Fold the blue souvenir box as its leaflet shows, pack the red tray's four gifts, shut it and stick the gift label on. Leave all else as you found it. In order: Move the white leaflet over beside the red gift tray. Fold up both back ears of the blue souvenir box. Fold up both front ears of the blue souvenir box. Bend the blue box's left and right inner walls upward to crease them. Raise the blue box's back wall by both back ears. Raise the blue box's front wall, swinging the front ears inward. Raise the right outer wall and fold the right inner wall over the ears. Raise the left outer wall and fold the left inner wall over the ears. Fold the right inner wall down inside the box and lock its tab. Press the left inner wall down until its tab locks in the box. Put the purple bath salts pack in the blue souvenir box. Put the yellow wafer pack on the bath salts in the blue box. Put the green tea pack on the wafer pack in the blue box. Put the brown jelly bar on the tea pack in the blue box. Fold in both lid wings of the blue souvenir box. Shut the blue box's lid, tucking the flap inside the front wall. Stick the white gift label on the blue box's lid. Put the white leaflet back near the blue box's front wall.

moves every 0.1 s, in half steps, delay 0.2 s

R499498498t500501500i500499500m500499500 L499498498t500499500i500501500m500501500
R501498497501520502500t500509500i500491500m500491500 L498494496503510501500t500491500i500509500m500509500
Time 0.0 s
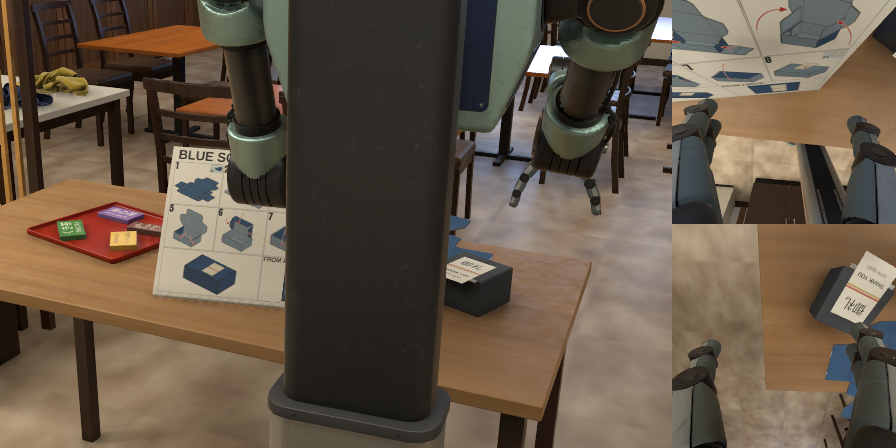C519 R604621641500600500404500529126t500425646i512574647m488574647e586573564 L497623639500600500596500471126t500575645i512426647m488426647e476590567

R503498501502550504500t500512500i500488500m500488500 L496488493509526504500t500488500i500512500m500512500
R503500501503568505500t500511499i500489499m500489499 L497482490512536505500t500489500i500511500m500511500
R503498501503574505500t500508499i500490499m500490499 L497480490510538506500i500499500m500499500
R504500500503576505500t500506500i500489500m500489500 L494482489510538506500t500495502i500505501m500505501
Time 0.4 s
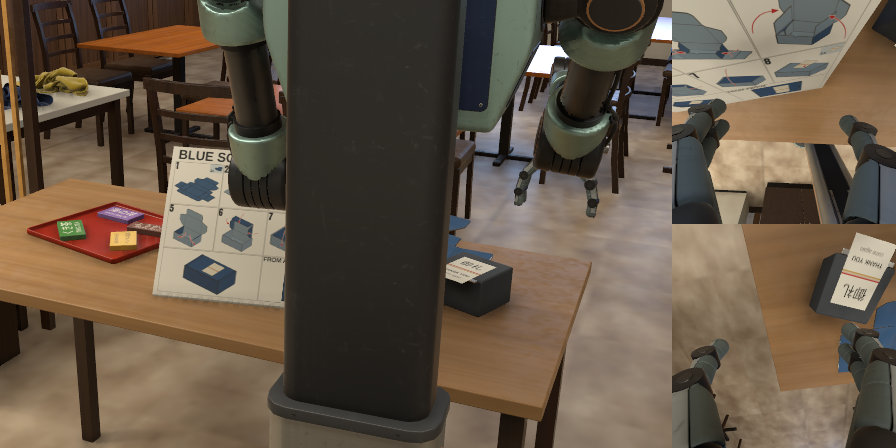C519 R605621642498600501418497557108t500437646i512562647m488562647e587573564 L497621638498600505590504456109t500564646i512438647m488438647e477591564

R504500503501576506500t500506500i500488500m500488500 L495484491510538506500t500502500i500504500m500504500
R504498503499574507500t500506500i500488500m500488500 L495484494510538506500t500500499i500503499m500503499
R504498503499574507500t500507500i500488500m500488500 L495484494510538506500t500499498i500502499m500502499
R503498501499576507500t500508500i500488500m500488500 L494482492510540506500t500495500i500503500m500503500
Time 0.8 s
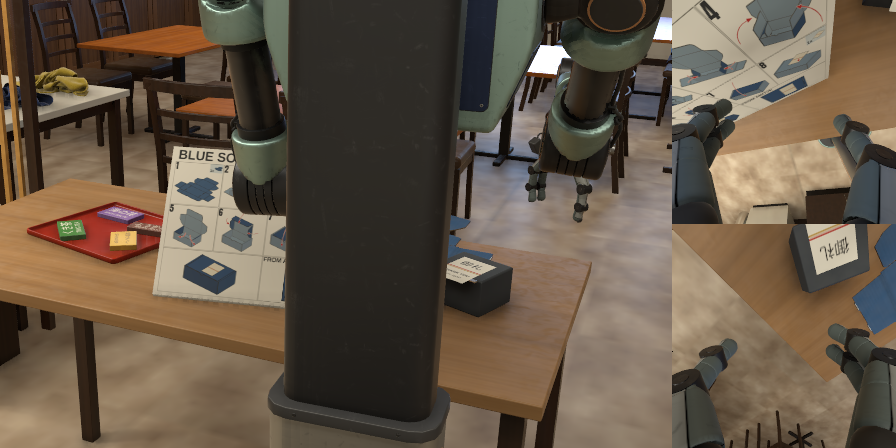C519 R606621643494600504469494595084t500445646i512546646m488546646e589574563 L496617637496599515570513430104t500562646i512441647m488441647e479592559

R503498501500574509500t500509500i500488500m500488500 L495482491512538505500t500482501i500514501m500514501
R503498501500574509500t500509500i500488500m500488500 L495482494512538505500t500496501i500504501m500504501
R504498500497576508500t500509500i500495500m500495500 L495484494510538506500t500504499i500497499m500497499
R503498501497574511500t500509500i500495500m500495500 L494484497510538506500i500493499m500493499
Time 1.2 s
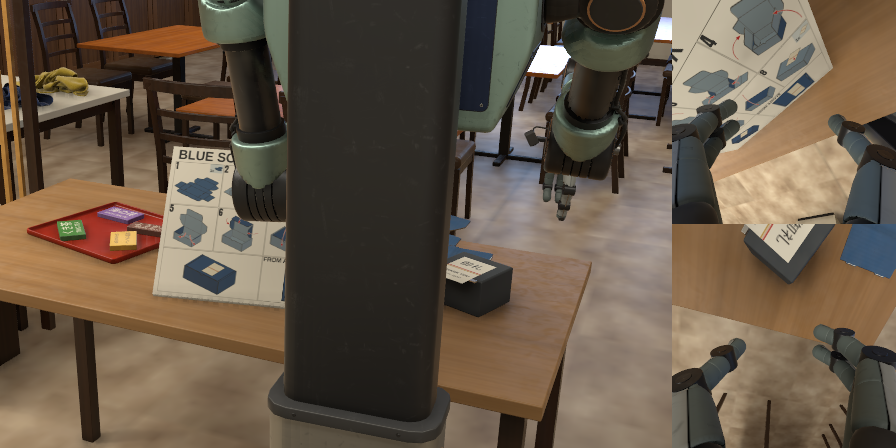C519 R606622643492599508518494598063t500454646i512534647m488534647e591574562 L495614636498597523549521415084t500550647i512449647m488449647e478592554

R504498503497574511500t500511500i500496500m500496500 L495484498510540506500
R504498503497574511500t500504500i500499500m500499500 L496484500512538505500
R504496503495574512500t500508499i500492499m500492499 L496484502512538505500
R503496501495574512500t500504500i500499500m500499500 L495484503510538506500
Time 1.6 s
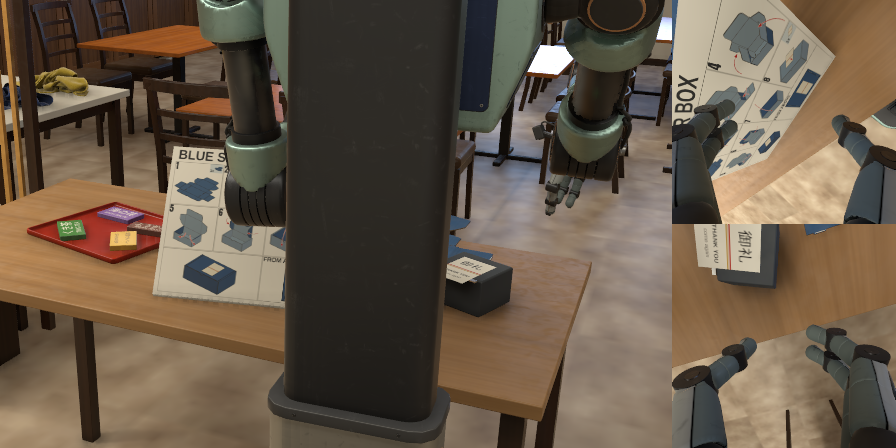C519 R607622644489599510568500573047t500465646i512529647m488529647e592574562 L494610636501595531522530407099t500559645i512443647m488443647e476593551

R503496501495574512500t500505500 L496484505510538506500
R503498501493574513500t500510498i500494499m500494499 L497486506512538505500
R503496501494574514500t500502500i500501500m500501500 L496486509512538505500
R503496501494572514500 L496486509510538506500
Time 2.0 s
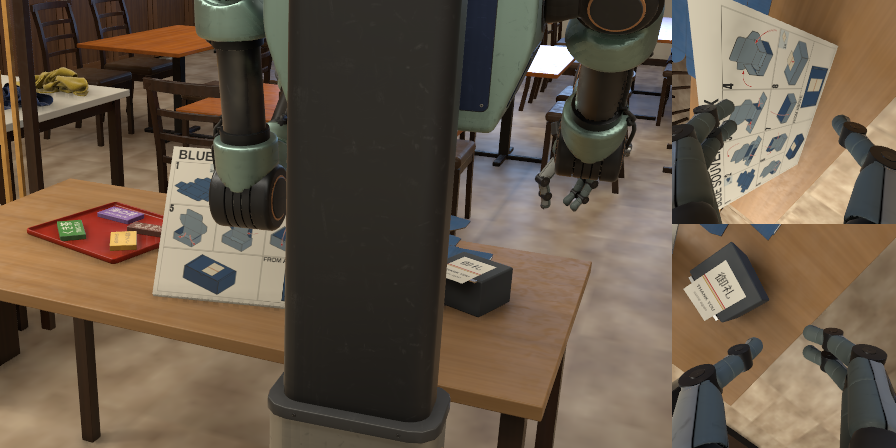C519 R608621645486598513596511525037t500472645i512526646m488526646e594574561 L493607638507592537492538408099t500559645i512443647m488443647e469593550

R504496500492574515500 L496486509510538506500
R503496501494556510500 L497488506508528503500
R500498500497524504500t500499500 L498494501503512501500
R499498498
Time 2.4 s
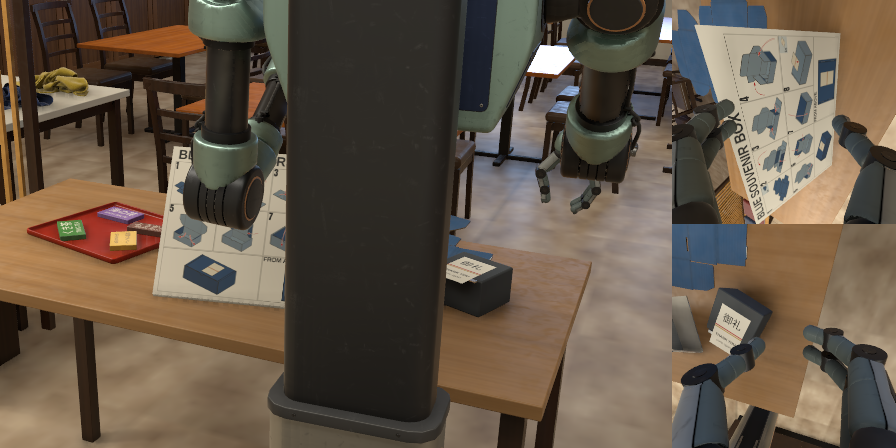C519 R609621646483597516595520475039t500472645i512528646m488528646e596574561 L493605640514590541468543416099t500559645i512443647m488443647e460593553

hold
hold
hold
hold
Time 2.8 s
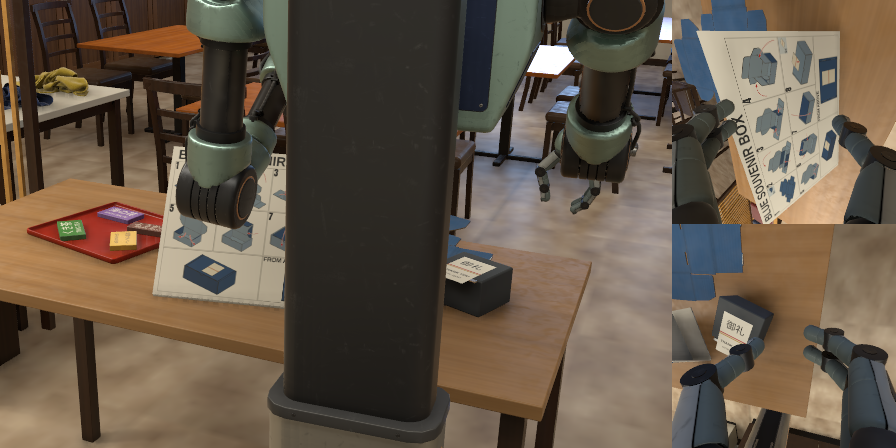C519 R609621646483597516594520473040t500471645i512528646m488528646e596574561 L493605640514590541467543416099t500559645i512443647m488443647e459593553

R500496496 L498496496
R499496494
hold
hold
R499498498 L498498501499500498500t500498500i500501500m500501500
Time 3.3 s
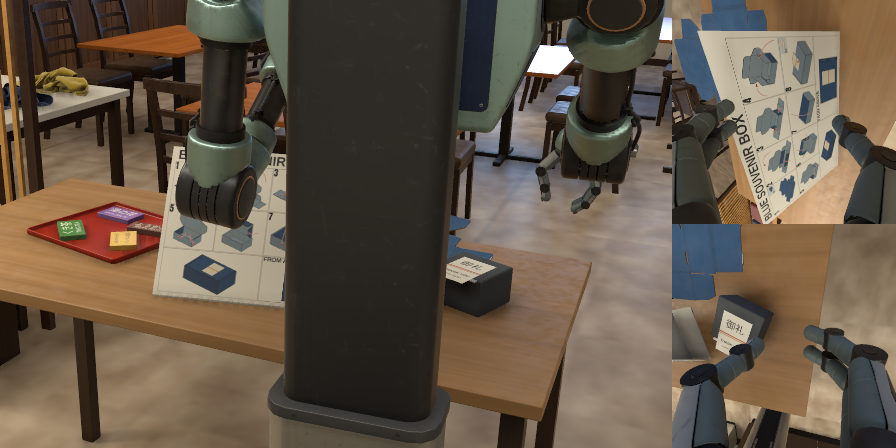C519 R609620645483597516594520473040t500471645i512528646m488528646e596575560 L492604640514590541467543416099t500559645i512443647m488443647e459593553

L487488527487498493500t500487500i500509500m500509500
L470476554474496489500t500485500i500512500m500512500
L457472570466494486500t500490500i500512500m500512500
L456476571465492485500t500496500i500512500m500512500
